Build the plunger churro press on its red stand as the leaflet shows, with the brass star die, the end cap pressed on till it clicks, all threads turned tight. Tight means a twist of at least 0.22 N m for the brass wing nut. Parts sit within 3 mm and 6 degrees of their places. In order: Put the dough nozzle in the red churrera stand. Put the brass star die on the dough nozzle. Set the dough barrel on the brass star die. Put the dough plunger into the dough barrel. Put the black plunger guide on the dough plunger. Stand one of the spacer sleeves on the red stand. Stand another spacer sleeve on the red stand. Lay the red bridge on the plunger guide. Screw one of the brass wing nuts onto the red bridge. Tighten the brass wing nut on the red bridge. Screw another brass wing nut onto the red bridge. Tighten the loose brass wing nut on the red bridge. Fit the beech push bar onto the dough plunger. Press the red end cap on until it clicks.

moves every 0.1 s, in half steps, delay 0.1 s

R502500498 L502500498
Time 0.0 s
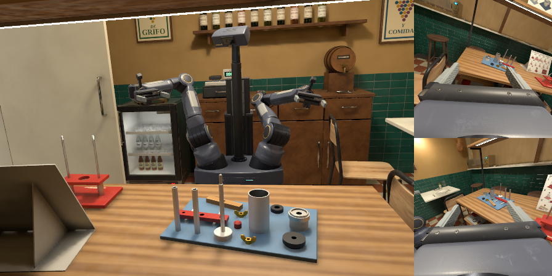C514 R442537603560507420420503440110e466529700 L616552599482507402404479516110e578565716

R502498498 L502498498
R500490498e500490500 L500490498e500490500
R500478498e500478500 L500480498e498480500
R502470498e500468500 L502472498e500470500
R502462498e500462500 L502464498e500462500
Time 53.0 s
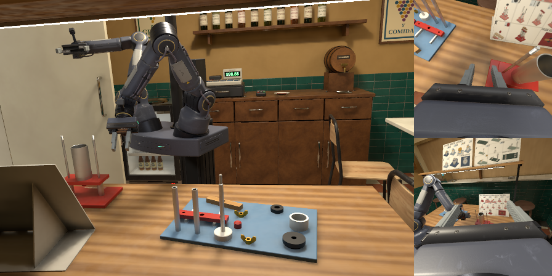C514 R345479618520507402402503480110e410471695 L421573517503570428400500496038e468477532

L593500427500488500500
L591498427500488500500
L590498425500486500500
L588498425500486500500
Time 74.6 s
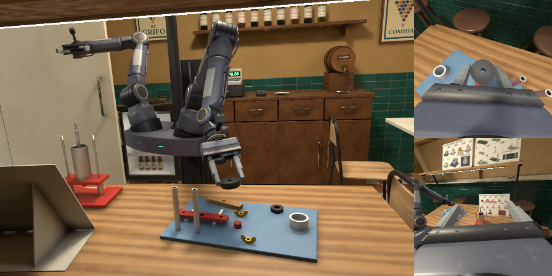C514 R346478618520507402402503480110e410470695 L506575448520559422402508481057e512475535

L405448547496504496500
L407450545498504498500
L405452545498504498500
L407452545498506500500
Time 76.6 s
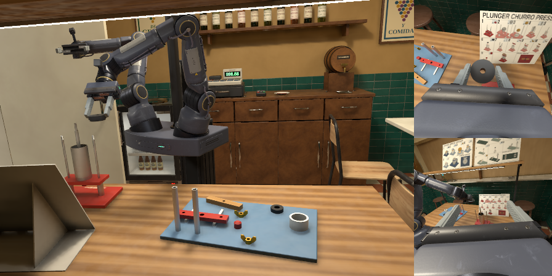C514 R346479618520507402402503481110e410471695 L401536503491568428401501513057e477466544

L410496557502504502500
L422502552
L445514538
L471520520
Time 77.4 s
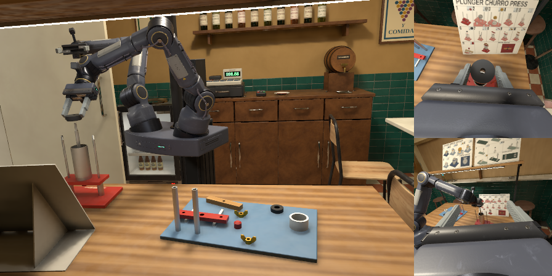C514 R345479618520507402402503480110e410471695 L380539516489569429401500516057e459471544

hold
L504498500
L506498500
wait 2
L504498500
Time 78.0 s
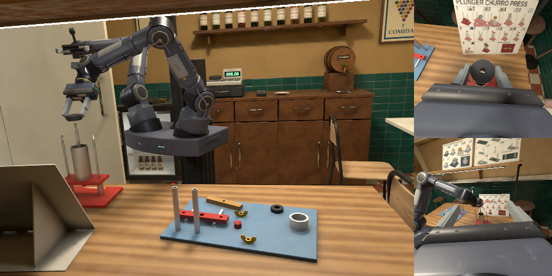C514 R345479618520507402402503480110e410471695 L380538516489569429401500516057e459471544

hold
L504500500
L502506500
L502512500
L502516502
L502518502
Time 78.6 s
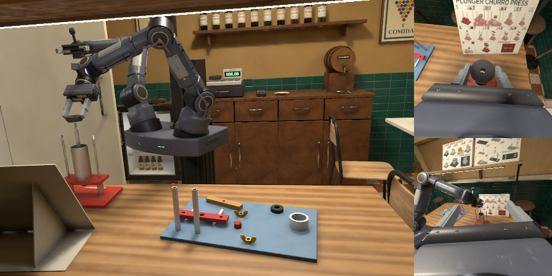C514 R345479618520507402402503480110e410471695 L380540516489569429401500516057e459472544

L502526502
L504534500
L504536500
L502536500500500502500
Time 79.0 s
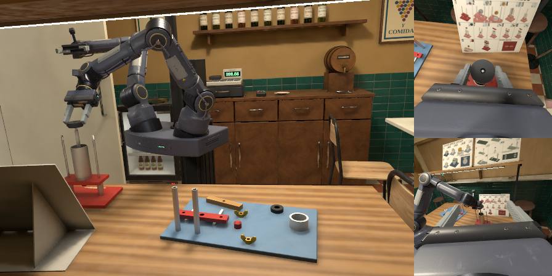C514 R345479618520507402402503480110e410471695 L380547516489569429401500516057e456474543

L502548500
L504562500
L504556502
L504544502
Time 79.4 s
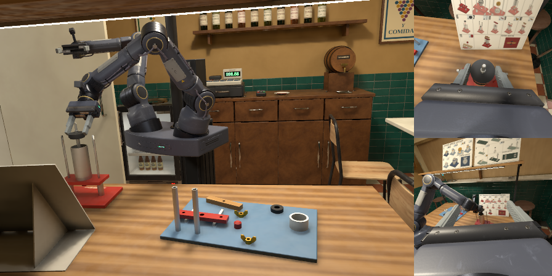C514 R345479618520507402402503480110e410471695 L380558516489569429401500516057e452478541

L502530502
L502516500
L504508500
L504502500
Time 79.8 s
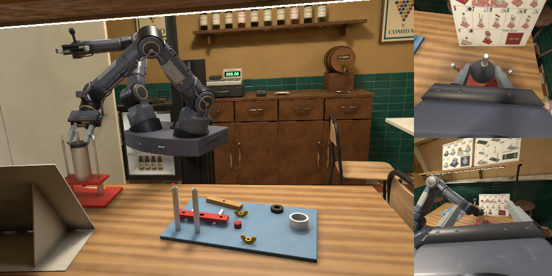C514 R345479618520507402402503480110e410471695 L380564516489569429401500516057e450480541

hold
hold
L504500500500500500511
hold
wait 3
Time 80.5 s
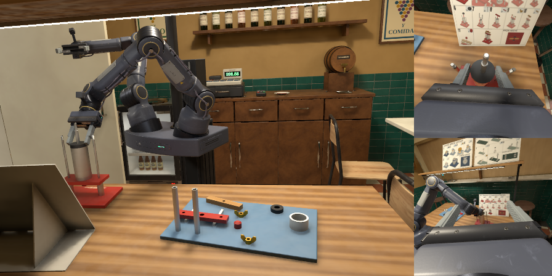C514 R345479618520507402402503480110e410471695 L380564516489569429401500516068e450480541

hold
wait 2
L503488510
L505476518
L512466529
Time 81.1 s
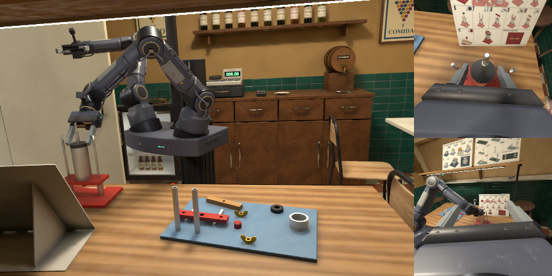C514 R345479618520507402402503480110e410471695 L380563517489569429401500516068e450478542

L523466538502498500470
L542474545500496500500
L564488543500494500500e531476510
L588504527502494500500
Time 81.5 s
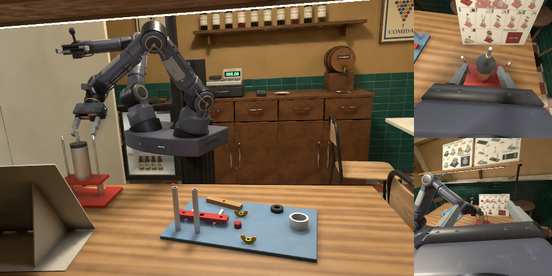C514 R345479618520507402402503480110e410471695 L387557525490569429401500514068e455473545

L607516506504492500500
L609522480502490500500
L603524456502490498500
L600526438502492498500
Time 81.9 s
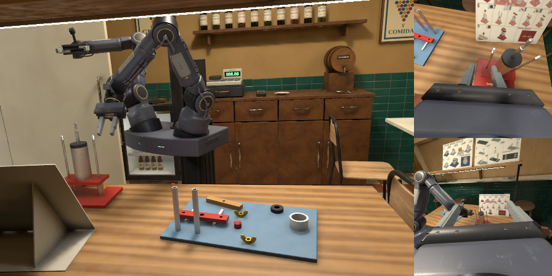C514 R346479618520507402402503480110e410471695 L408560525494570429400499508038e469468544

L591522431502492500500
L587520425502492500500
L584520421502492500500
L582518419502492500500
